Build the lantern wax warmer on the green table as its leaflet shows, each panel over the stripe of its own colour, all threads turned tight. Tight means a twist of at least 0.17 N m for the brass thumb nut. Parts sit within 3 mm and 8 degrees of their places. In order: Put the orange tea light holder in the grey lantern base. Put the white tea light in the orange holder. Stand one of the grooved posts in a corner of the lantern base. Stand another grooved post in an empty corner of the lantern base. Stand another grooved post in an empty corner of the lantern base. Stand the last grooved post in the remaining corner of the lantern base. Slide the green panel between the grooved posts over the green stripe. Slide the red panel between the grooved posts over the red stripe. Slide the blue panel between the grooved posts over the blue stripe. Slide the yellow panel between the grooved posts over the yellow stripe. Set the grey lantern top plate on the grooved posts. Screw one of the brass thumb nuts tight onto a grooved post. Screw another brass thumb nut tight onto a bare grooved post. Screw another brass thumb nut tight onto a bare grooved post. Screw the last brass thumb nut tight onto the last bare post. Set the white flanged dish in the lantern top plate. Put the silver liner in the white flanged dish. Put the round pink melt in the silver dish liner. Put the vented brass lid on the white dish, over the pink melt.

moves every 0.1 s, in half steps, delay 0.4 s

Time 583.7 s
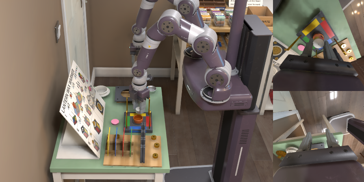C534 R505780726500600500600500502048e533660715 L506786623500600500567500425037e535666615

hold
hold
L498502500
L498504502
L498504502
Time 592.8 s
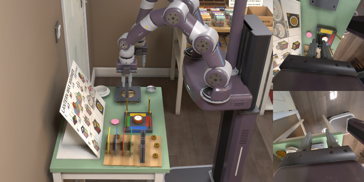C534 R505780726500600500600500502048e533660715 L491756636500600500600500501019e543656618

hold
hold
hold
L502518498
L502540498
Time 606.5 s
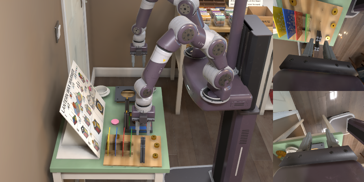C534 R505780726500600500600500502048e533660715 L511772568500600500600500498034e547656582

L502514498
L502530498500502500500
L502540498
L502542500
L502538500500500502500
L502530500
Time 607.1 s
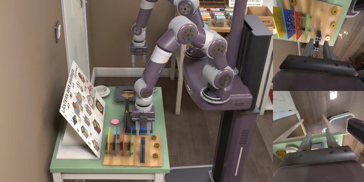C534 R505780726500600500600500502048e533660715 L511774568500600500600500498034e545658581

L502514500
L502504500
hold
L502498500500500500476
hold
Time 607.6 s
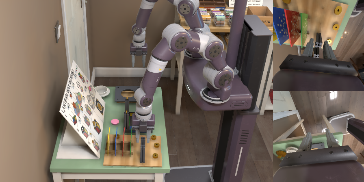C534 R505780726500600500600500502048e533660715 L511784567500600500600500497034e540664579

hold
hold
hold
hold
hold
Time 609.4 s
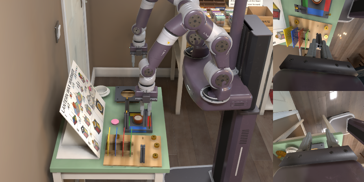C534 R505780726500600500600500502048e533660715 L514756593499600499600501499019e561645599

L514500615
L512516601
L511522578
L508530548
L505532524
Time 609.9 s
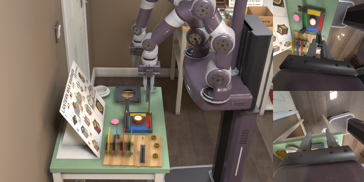C534 R505780726500600500600500502048e532660715 L517745618500600499600500500019e568642606

L502522508
hold
hold
hold
L502502500500498502500
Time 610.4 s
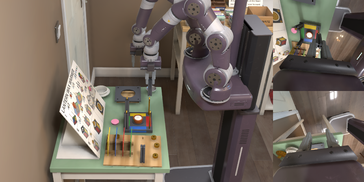C534 R505780726500600500600500502048e532660715 L519752636500600500600500500019e562645615

L502506500
L502508500
L502508498
L502508498
L504508498
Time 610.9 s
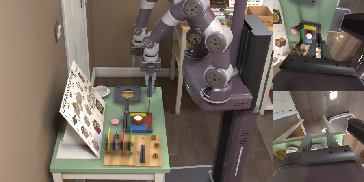C534 R505780726500600500600500502048e533660715 L519753636500600500600500501019e562646615

L502508498
L502508498
L502508498
L502510498
L502508498
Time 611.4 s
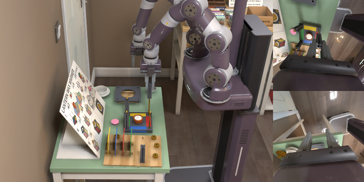C534 R505780726500600500600500502048e532660715 L519756637500600500600500501019e560647616

L502498498
hold
hold
hold
hold
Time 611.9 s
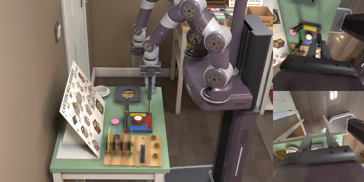C534 R505780726500600500600500502048e532660715 L519757637499600500600501501019e560647616

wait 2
L506500500
hold
L500500498
L496500496
L502500496
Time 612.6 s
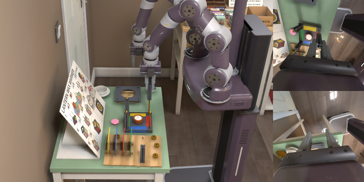C534 R505780726500600500600500502048e532660715 L519757637499600500600501501019e560647616

L506500496
L504500500
L500500502
L500500498
L500500494
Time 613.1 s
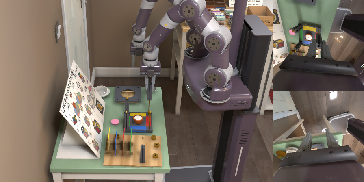C534 R505780726500600500600500502048e532660715 L519758636500600500600500501019e559647616

L502500496
L502500498
hold
hold
L502518498500500500500
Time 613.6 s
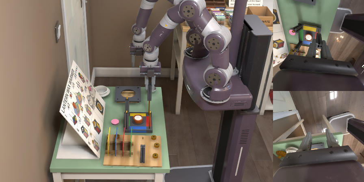C534 R505780726500600500600500502048e532660715 L519758636500600500600500501019e559648616

L502540498
L502556498
L502564498500500500500
L504564498
L504558498
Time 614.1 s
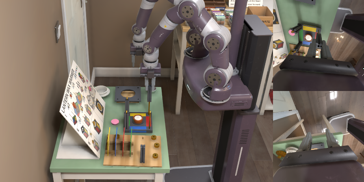C534 R505780726500600500600500502048e533660715 L519763636500600500600500501019e556650618

L504546498
L504532498
L502514498
hold
L502498498
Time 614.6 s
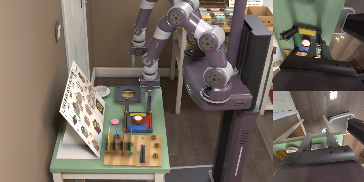C534 R505780726500600500600500502048e533660715 L519779637500600500600500501019e547659622

hold
L502500498500500500512
hold
hold
hold
hold
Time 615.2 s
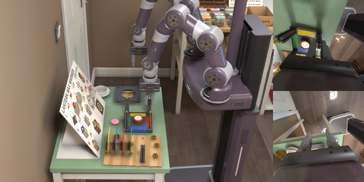C534 R505780726500600500600500502048e533660715 L519781637500600500600500501031e545661623

hold
L502480498
L502462498
L502448498
L502444496
L501454482
L497468464500500498503
L496484438
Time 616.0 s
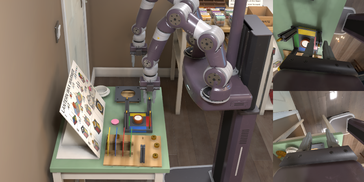C534 R505780726500600500600500502048e533660715 L519776636500600500600500501031e549656621

L495494418500502500500
L494498402
L492500392
L492500386
L492500384498502500500
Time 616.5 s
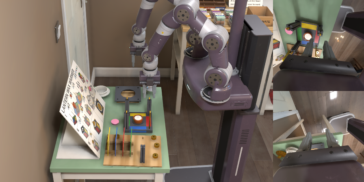C534 R505780726500600500600500502048e532660715 L518767627501600501600499501034e553651612

L492498384
L492500384
L490500386
L492500386498502502500
L492498390
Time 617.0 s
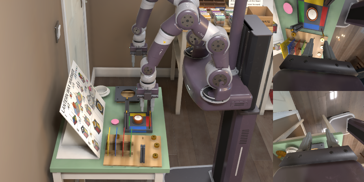C534 R505780726500600500600500502048e533660715 L515767598501600501600499499034e552651597

L492498396496502500500
L493504412
L495510432
L498518456
L499524476
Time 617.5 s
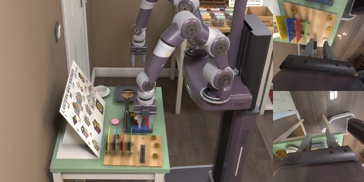C534 R505780726500600500600500502048e533660715 L512767568500600502600500498034e550654582

L500516490498500502500
L502506498
hold
hold
hold
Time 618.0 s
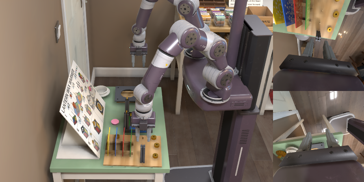C534 R505780726500600500600500502048e533660715 L511771555501600500600499498034e547659575

L500498500
L500506500
L502520500
L502534500
L502542500500502500500
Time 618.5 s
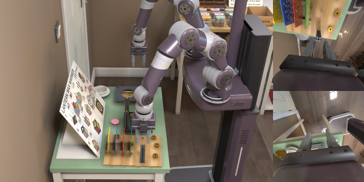C534 R505780726500600500600500502048e533660715 L511772555500600500600500498034e547659575

L500540500
L502534500
L504522500
L502508500
hold
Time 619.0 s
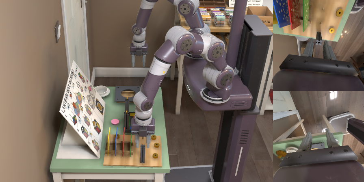C534 R505780726500600500600500502048e533660715 L511781555500600500600500497034e543664573

hold
L502498500500500500476
hold
hold
hold
hold
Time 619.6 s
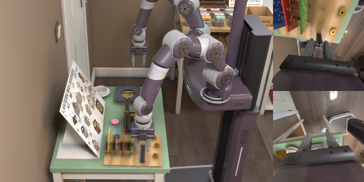C534 R505780726500600500600500502048e533660715 L511784555500600500600500497034e541666572

hold
hold
hold
L502498502
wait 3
L502480500
L504462504
L505452516
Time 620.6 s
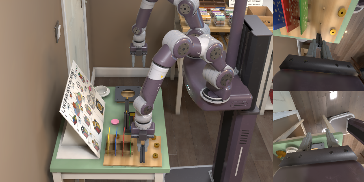C534 R505780726500600500600500502048e533660715 L511784555500600500600500497019e541666572

L507452534
L510450558500498500500
L511452580
L514450595502498500500
L516446603
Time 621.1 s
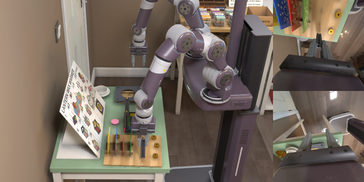C534 R505780726500600500600500502048e533660715 L511775559500600500600500497019e546660577

L516444605502498498500
L518446605502498498500
L516448603
L514450597502498500500
L513458581
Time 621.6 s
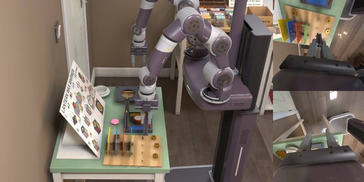C534 R505780726500600500600500502048e533660715 L515761583500600499600500499019e556649593

L512472562
L508496542
L505514526
L504514512
hold
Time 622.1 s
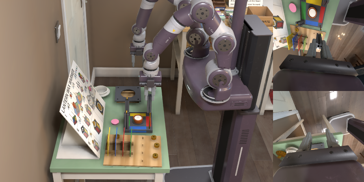C534 R505780726500600500600500502048e532660715 L518750606500600499600500500019e566643602

hold
hold
L502500498
L502504494500498500500
L504508494
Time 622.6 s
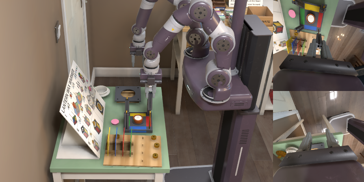C534 R505780726500600500600500502048e533660715 L519752610500600500600500500019e565643604

L504508496
L502508498
L502508498
L502508498
L502508498
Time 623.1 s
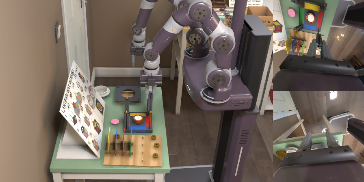C534 R505780726500600500600500502048e532660715 L519754609500600500600500501019e564644604

L502508498
L504508500
L504508500
hold
L502500498
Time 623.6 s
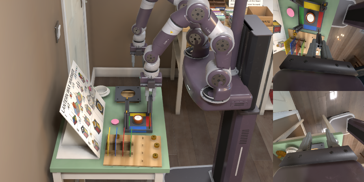C534 R505780726500600500600500502048e532660715 L519757609500600500600500501019e562645604

hold
hold
L502518500
L502540500
L502556498
L502564498
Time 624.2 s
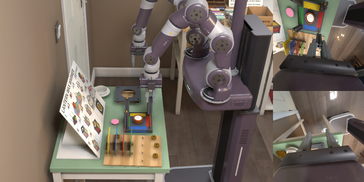C534 R505780726500600500600500502048e533660715 L519758609500600500600500501019e561646604

L502566500
L502560500
L502546500
L502532500
L502516500
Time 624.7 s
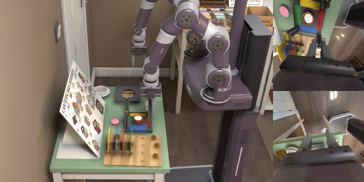C534 R505780726500600500600500502048e533660715 L519773609501600500600499501019e550654605

hold
hold
L502498500500500500512
hold
hold
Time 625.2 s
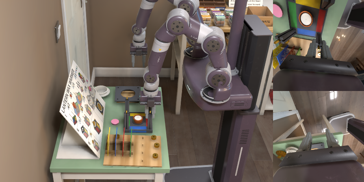C534 R505780726500600500600500502048e533660715 L519781609500600500600500501019e544659606

L502498498
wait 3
L502478500
L502458500
L502444498
L498442492500500500487
